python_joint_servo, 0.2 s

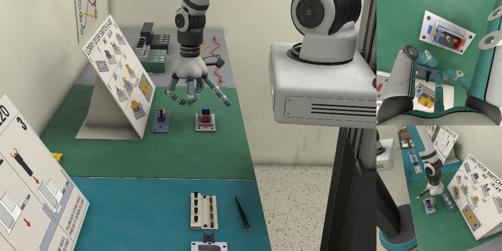R joints 40 36 123 5 24 -108, 383 -257 884, -1 5 -100, 44 90 5, 21, tips 0 -19 133, 113 -37 129, 11 15 132, -11 15 133, -108 -35 134. Torso joints 766. Camera 233 1071 1442, 10 -90 -43, -99 -12 1
arm.servo_j([0.695, 0.622, 2.142, 0.090, 0.420, -1.891])
arm.gripper.move(0.021)
arm.move_thumb(0.000, -0.019, 0.133)
arm.move_index(0.113, -0.037, 0.129)
arm.move_middle(0.011, 0.015, 0.132)
arm.move_ring(-0.011, 0.015, 0.133)
arm.move_little(-0.108, -0.035, 0.134)
torso.move(0.766)

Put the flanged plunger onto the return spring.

arm.servo_j([0.640, 0.651, 2.079, 0.063, 0.436, -1.443])
arm.move_thumb(0.000, -0.018, 0.133)
arm.move_index(0.113, -0.037, 0.130)
arm.move_little(-0.111, -0.036, 0.130)
